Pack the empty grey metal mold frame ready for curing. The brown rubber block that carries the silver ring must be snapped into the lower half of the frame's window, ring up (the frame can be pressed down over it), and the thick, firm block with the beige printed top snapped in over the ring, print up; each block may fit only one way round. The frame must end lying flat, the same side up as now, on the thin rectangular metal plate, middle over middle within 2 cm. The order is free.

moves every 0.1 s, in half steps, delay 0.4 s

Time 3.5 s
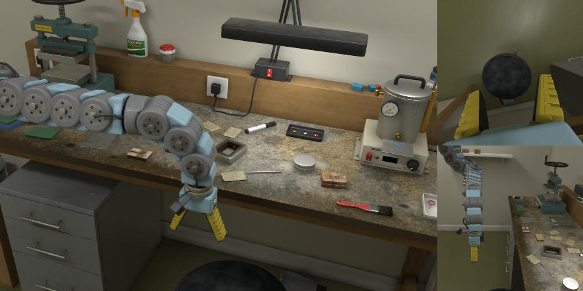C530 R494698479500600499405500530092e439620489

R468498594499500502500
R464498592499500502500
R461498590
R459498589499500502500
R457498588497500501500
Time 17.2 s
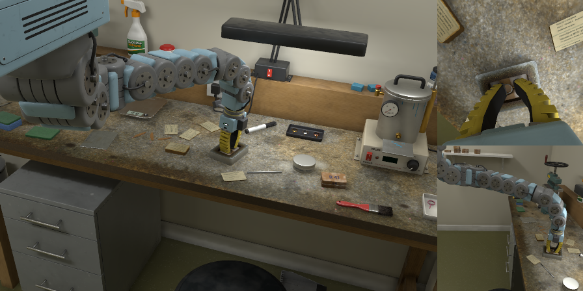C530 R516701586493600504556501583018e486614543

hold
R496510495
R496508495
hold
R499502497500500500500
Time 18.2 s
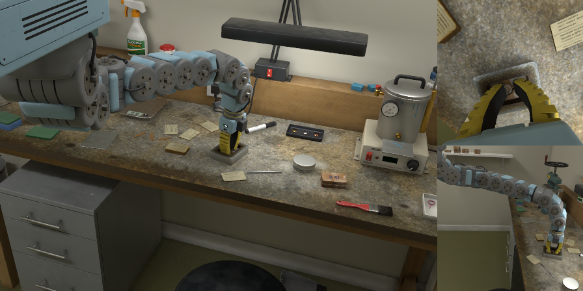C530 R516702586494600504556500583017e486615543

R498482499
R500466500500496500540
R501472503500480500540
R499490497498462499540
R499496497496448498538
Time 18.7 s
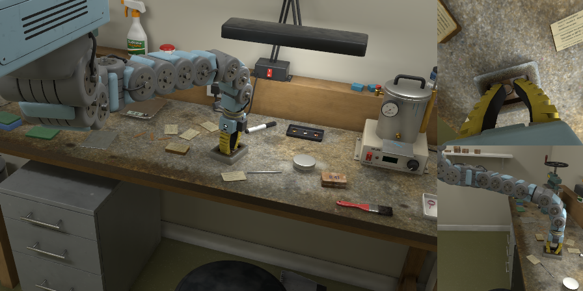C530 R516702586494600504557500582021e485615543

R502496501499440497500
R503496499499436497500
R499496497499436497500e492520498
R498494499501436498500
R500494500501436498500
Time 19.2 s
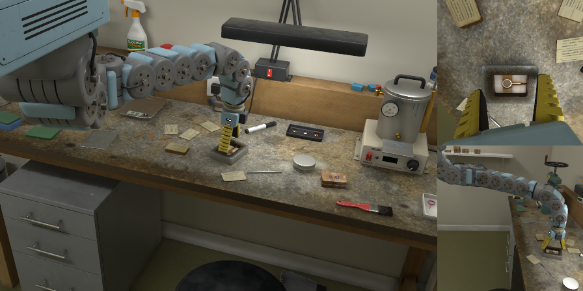C530 R516696586495600501527500596092e485611544

R501498498499436497500
R501498498501436498500e499524493
R500496500501436498500e496510495
R502494501501438498500e493498496
R498498499501448498500e490492501
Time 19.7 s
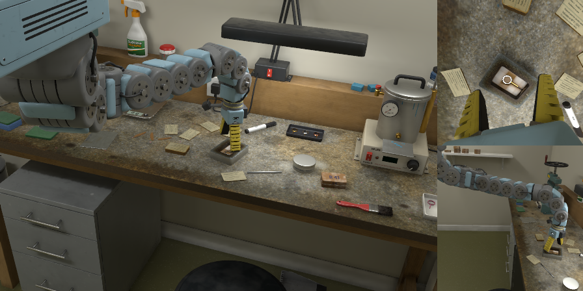C530 R516695585497600499466500594092e483616543

R501498498503460499500
R500498500500478500500
hold
R499500502500498500500
hold
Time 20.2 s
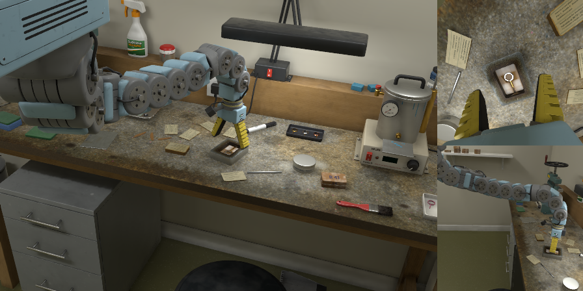C530 R516694585500600500421500561092e482619542

hold
R500514500503502499500
R501528498
R500530496
R502524501
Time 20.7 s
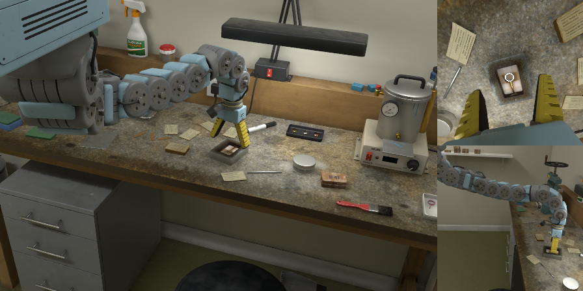C530 R516694585500600499417500556092e482620541

R499526502
R502524501
R502520501
R500516500
R497510501
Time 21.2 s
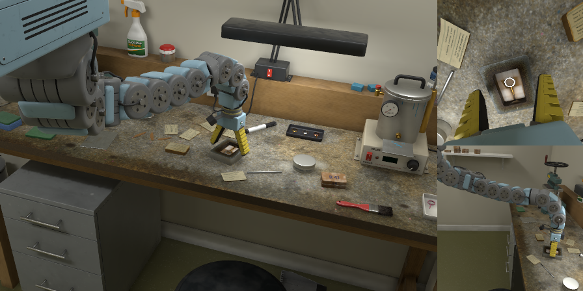C530 R516701585500600500417500556092e482623540

hold
R500500500500500500474
hold
hold
hold
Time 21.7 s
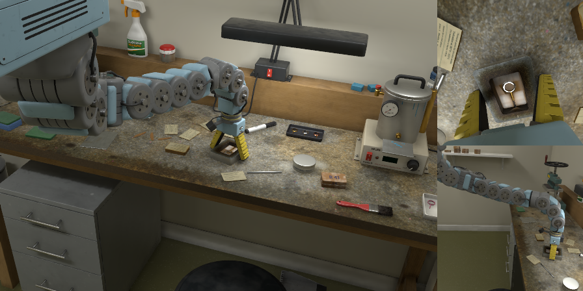C530 R516705585500600500417500556092e482625541

hold
hold
hold
hold
R503498499
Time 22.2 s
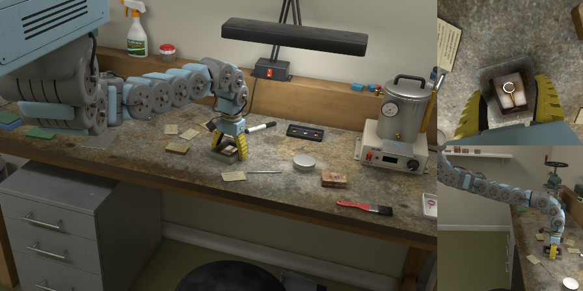C530 R516705585500600500417500556082e482625541

hold
hold
hold
R500476500
R496454503
R473442508500496500500
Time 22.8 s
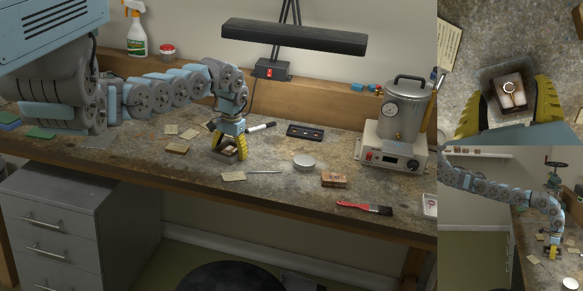C530 R516705585500600500417500556082e482625541

R449440514500494500500
R422464515497492501500e447500501
R407488520498490499500e437514503
R397498519500488500500e438522496
R400496521500488500500
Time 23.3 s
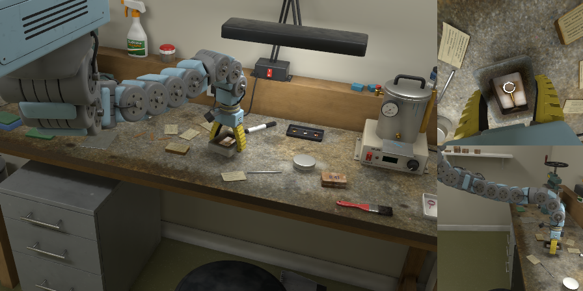C530 R512696585500600501416499555082e480624540

R404500519499488502500
R401498519499488502500
R401498519500488500500
R403500520500490500500
R406500518499490502500e440498511
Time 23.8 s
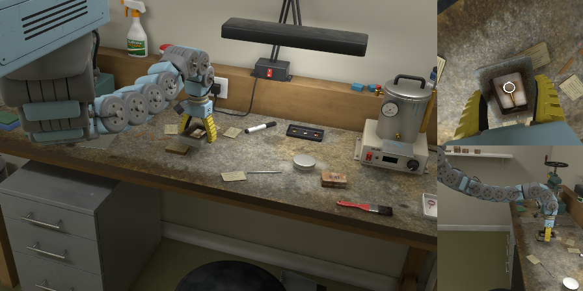C530 R487693590501600500411500546082e464628538

R407498520501490503500e424480514
R404496521500490500500e405464517
R402500518501488498500e399466518
R402500518501488498500e404466514
R402500518501488498500e416478516
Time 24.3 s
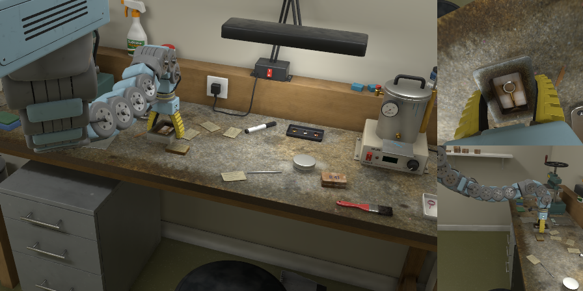C530 R460694595500600500407500537082e449631540

R402500518500488500500e432490513
R403500520500490500500
R405502521500490500500
R405504520500488500500
R419504515502490501500
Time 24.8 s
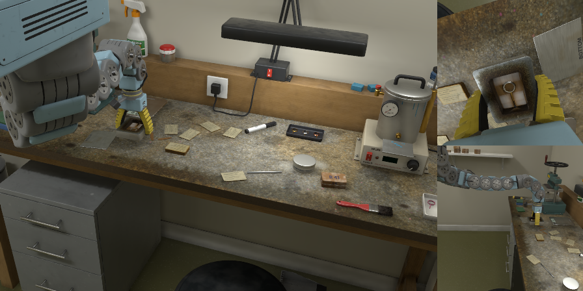C530 R432695600500600500403500526082e424623544

R436500513501494503500
R465498506499496502500
R489496503
hold
hold
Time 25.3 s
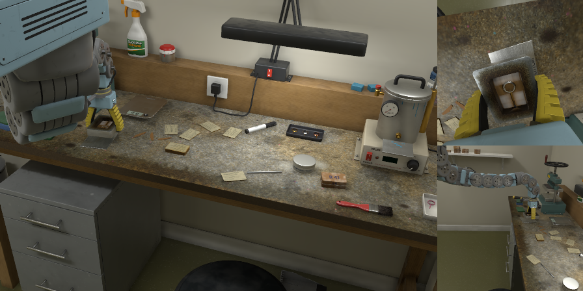C530 R407696605501600500401500517082e408622548

hold
hold
hold
hold
R499498502
hold
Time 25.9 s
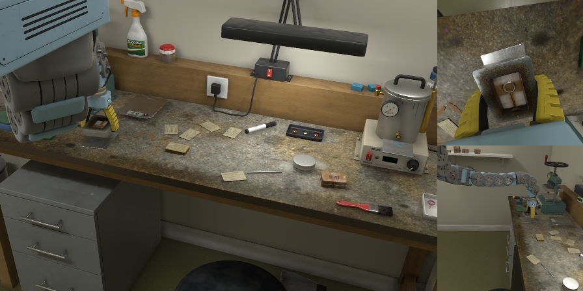C530 R405697605500600500401500515082e406621550

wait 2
R497516489501500498500
R495534479503500499500
R496534482
R500522496501500498500
R499516502
R500514500
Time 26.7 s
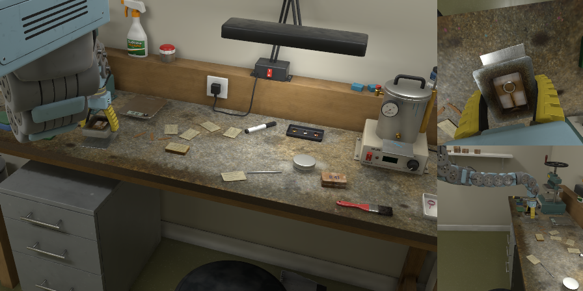C530 R404698605500600500401500515082e405623548

R502502501
R502500501501500498510
hold
hold
R500498500
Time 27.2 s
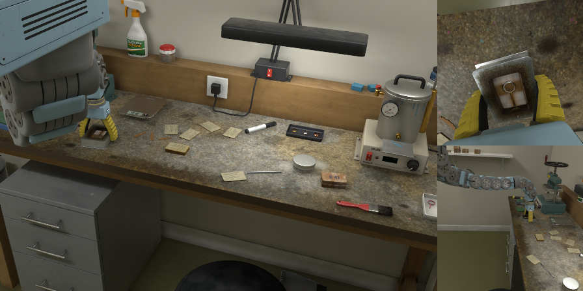C530 R404705603500600501401500515082e405628546

hold
hold
hold
hold
hold
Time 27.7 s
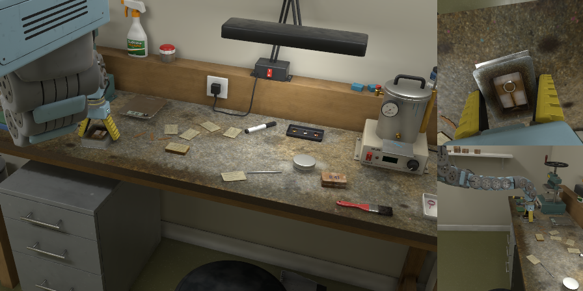C530 R404705603501600501401501515092e405628546

R501478498
R505458498e499478497
R529450497500502500500e510468494
R555452491497504501500e520452493
R580474482497506501500e533466493
R590492480497506501500e549486490
R600500479498506499500
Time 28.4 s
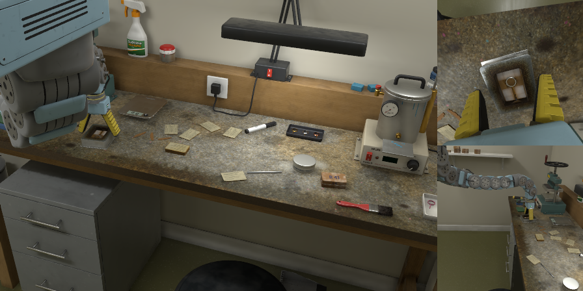C530 R405699602501600502401501515092e405626545

R598500482498506499500
R595502479498506499500
R597500480500506500500
R599502481500506500500
R599502481498506499500
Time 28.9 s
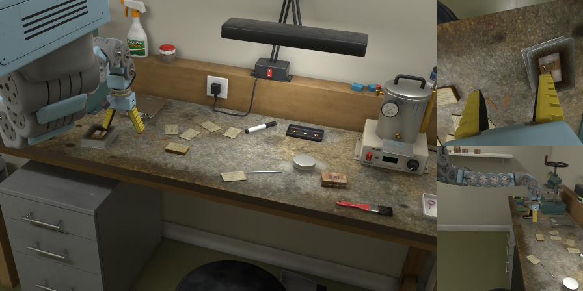C530 R429694598500600501402500521092e416619542

R597504480498506499500
R595504480500506500500
R581504485500506500500
R561502488500504500500
R531500494
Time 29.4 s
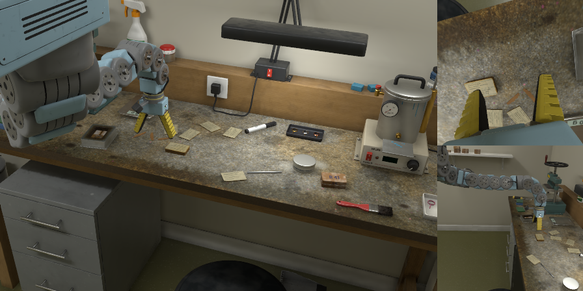C530 R456694592500600500404500527092e433620540

R508500498
R499500502500500500500
hold
hold
R497522501
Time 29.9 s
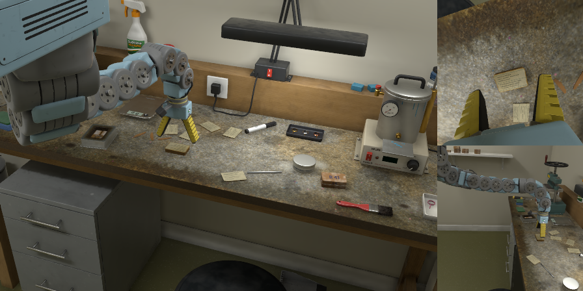C530 R473695589500600500405500530092e446620539

R496542503
R500542500
R502528501
R499518502
R500512500
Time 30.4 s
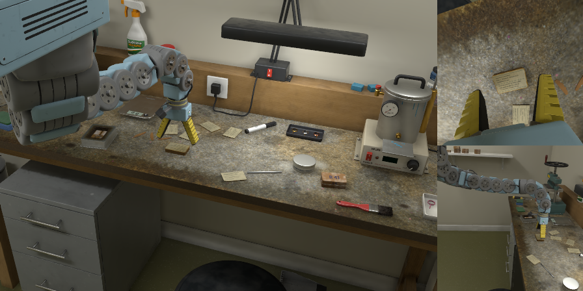C530 R472698589500600499405500530092e446621540

hold
R500500500
hold
R500500500500500500460
R500500500500500500460
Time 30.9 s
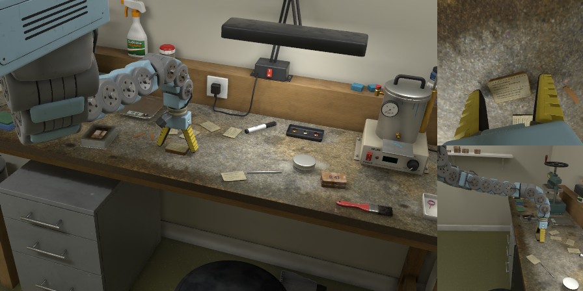C530 R473705589500600500405500530092e447625541

R500500500500500500460
R500500500500500500466
R500500500
hold
hold
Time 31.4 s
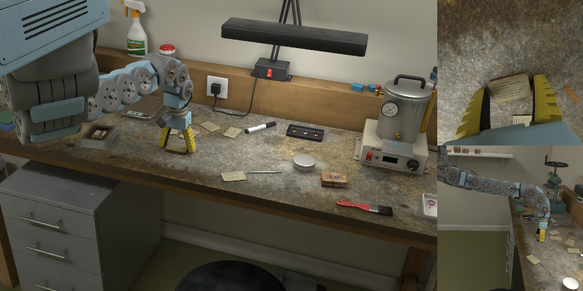C530 R472704589500600500405500530071e447625541

hold
hold
hold
hold
R501502498
hold
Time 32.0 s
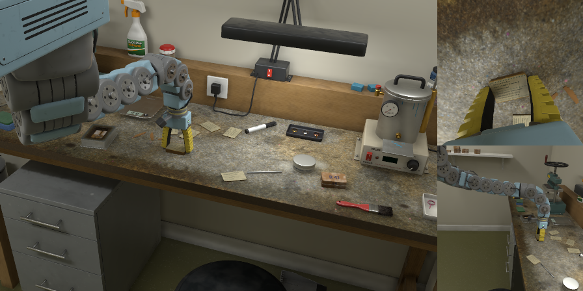C530 R472704589500600500405500530064e447625541

hold
R501480498
R496458500500502500500
R468448508500516500500
R443452513497534501500
R419472515496546500500
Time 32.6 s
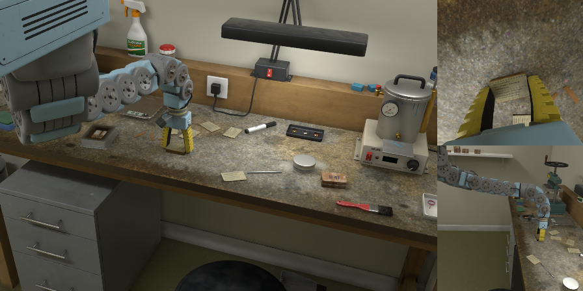C530 R473704589500600500405500530064e447625540

R406490518497554501500
R401498519496558503500
R403500520496558503500
R400500521498558504500
R399502518498558504500
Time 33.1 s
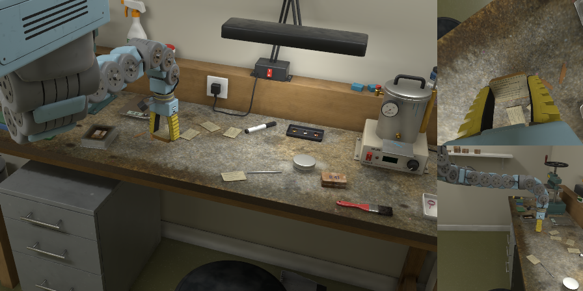C530 R459693592499600499417500556064e437617542

R403500520500558504500
R403500520500558504500
R402502518500558504500
R405502520501558503500
R418502517501550503500
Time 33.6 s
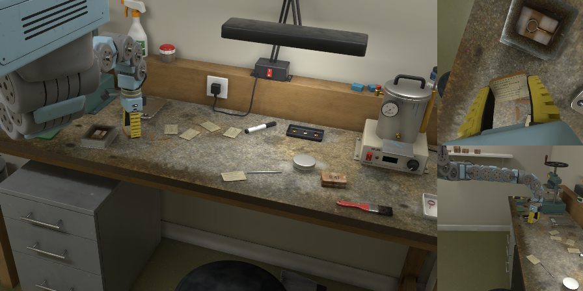C530 R431693597496600498459500591064e420610546

R439500512503538504500
R468500505501520503500
hold
R500500500
hold
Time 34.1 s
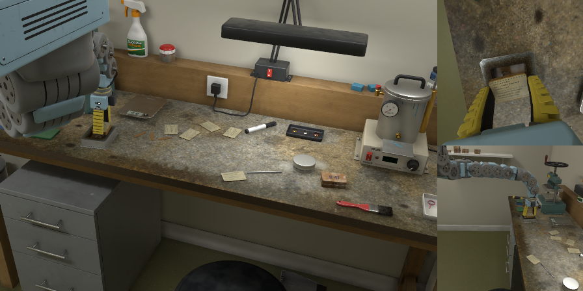C530 R406694602493600501509500600064e406608549

R500502500
R502508501
R502514501501500503500
R502514501
R502512501500500500500
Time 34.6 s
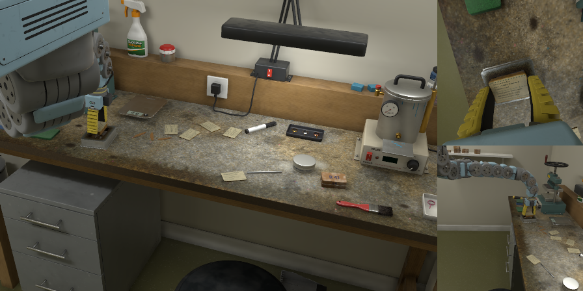C530 R403694603492600501515500599064e404608549

R503506499
R507502499
R507500499500500496500
R504502500499500490500
R502504501498500487500
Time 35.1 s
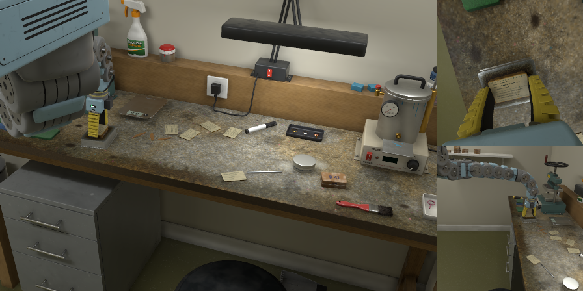C530 R403697603491600501515500599066e405610550

R500504500498500487500
R501504498
R500504500
hold
hold
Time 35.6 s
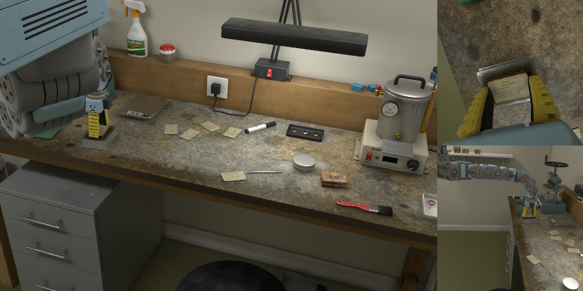C530 R404698603498600500515500599067e403612549

hold
R500500500500500500516
hold
hold
hold
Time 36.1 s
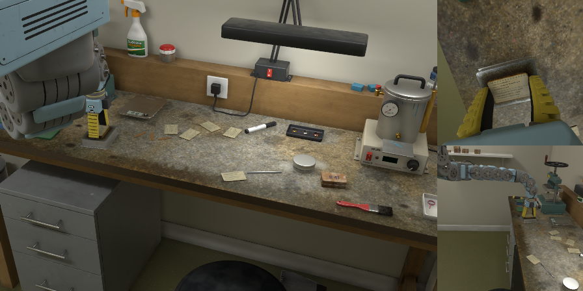C530 R404698603500600500515500599068e402613549

R500496500
R500482500
R499470502
R497478501
hold
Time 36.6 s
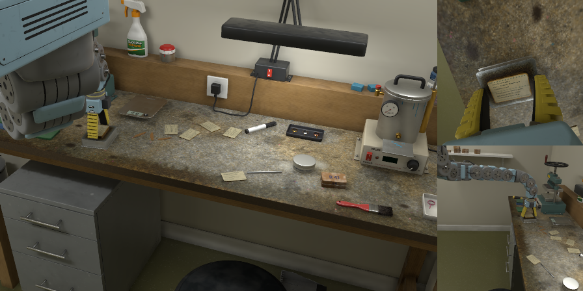C530 R404698603500600500515500599081e402613549

hold
R500500500500500500460
R500500500500500500460
R500500500500500500460
R501500498500500500470
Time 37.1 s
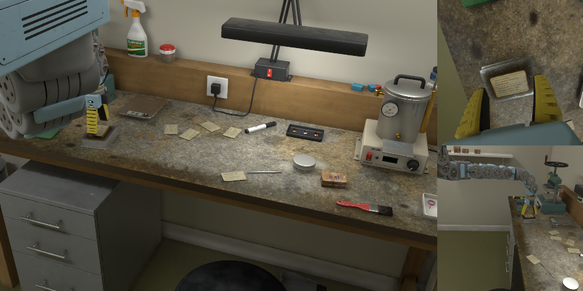C530 R404694603500600500515500599081e401610549

hold
hold
R500502500
R500512500
R500520500
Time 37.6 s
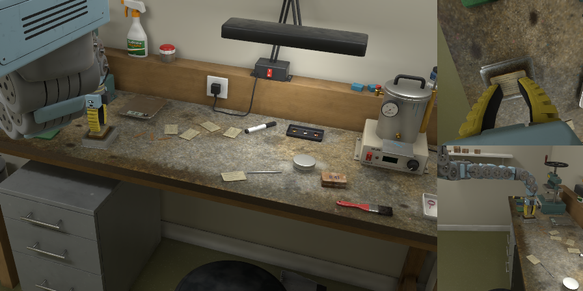C530 R404694603500600500515500599033e401610549

R502518501
R499516502
R500522500
R500530500
R500528500
hold
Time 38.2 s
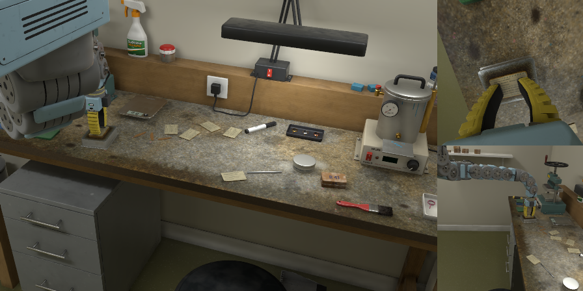C530 R404696603500600500515500599033e402612549

hold
R500502496500500500500
hold
hold
hold
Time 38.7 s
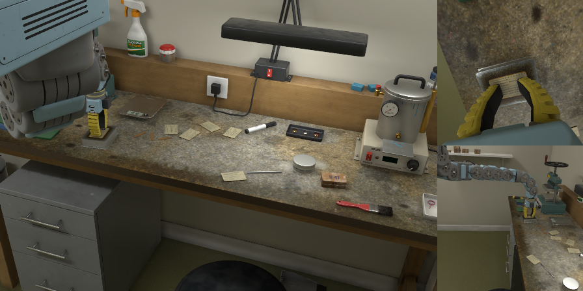C530 R404698603500600499515501599034e402613550

hold
R500502500
R500500500
R500494500500500500504
R500476500
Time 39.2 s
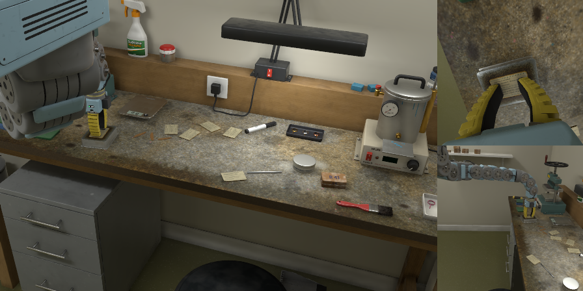C530 R404698603500600500515501599033e402613549

R499454502500500500540
R497448501500500500540
R501452498498500499540
R501460498498500499523
R499468502
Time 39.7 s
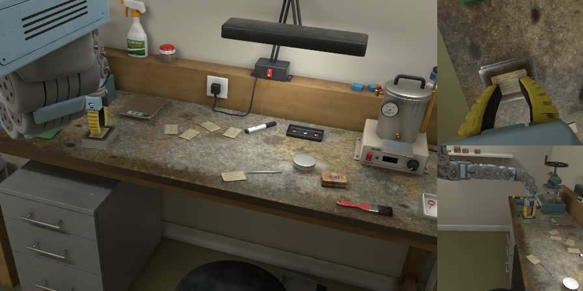C530 R404694603500600500515500599043e402611549

R500484500
hold
hold
hold
hold
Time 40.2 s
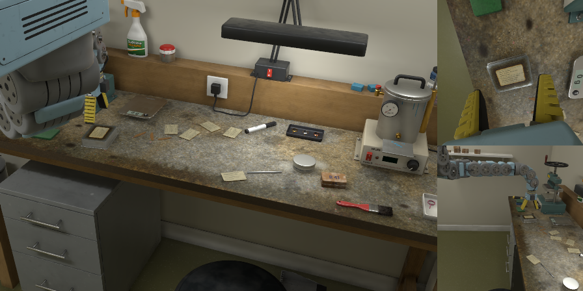C530 R404683603500600500515500599092e400604548

hold
hold
hold
hold
hold
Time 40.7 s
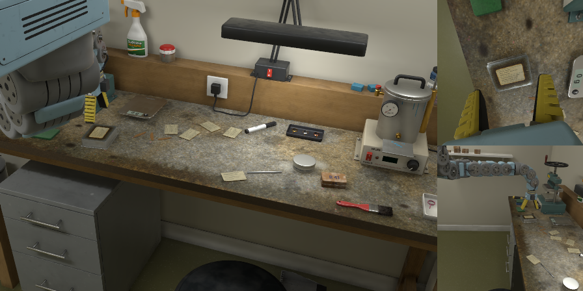C530 R404683603500600499515501599092e400604548

hold
hold
hold
hold
hold
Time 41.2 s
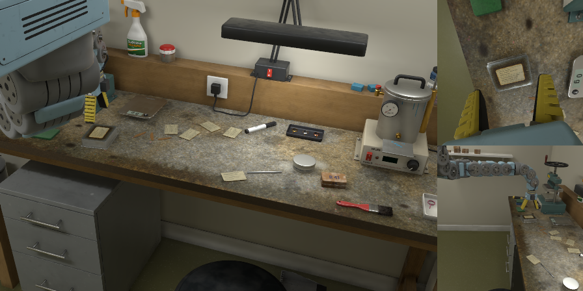C530 R404683603500600499515501599092e400604548

done
